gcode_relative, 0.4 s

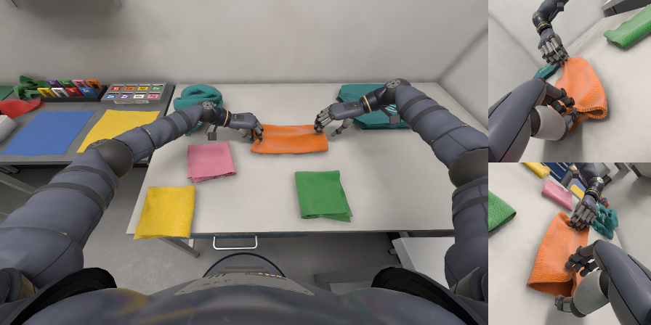R 593 -312 877, 1 21 -98, 6 98 21, 47, tips 15 16 124, 21 77 125, 4 78 125, -13 78 122, -28 80 109. L 597 -46 837, 2 -44 -90, -4 90 -44, 0, tips 22 -50 119, 24 -63 126, 4 -52 122, -13 -52 122, -28 -54 110. Base. Head 0 56. Camera 121 0 1372, 56 0 -83, 0 -100 0

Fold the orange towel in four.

T1 G91 G1 X5.2 Y-6.3 Z-5.1 A0.0 B0.0 C1.0 S51.8
T1 M100 (thumb) -0.1 -1.9 0.0
T1 M100 (index) -0.4 3.8 -0.4
T1 M100 (middle) -0.4 2.6 0.3
T1 M100 (ring) 0.0 3.6 -0.1
T1 M100 (little) -0.1 2.8 0.0
T2 M100 (index) 0.5 1.4 0.0
T2 M100 (ring) 0.0 0.9 0.0
